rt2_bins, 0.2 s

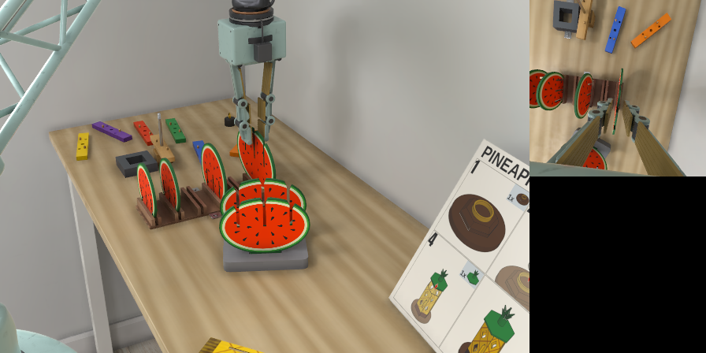R 774 -658 147, 0 0 -100, -1 -100 0, 26. Base. Camera -503 -76 737, 81 -38 -45, -44 -90 -2

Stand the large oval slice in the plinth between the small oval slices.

0 128 128 128 128 128 128 255 128 128 128
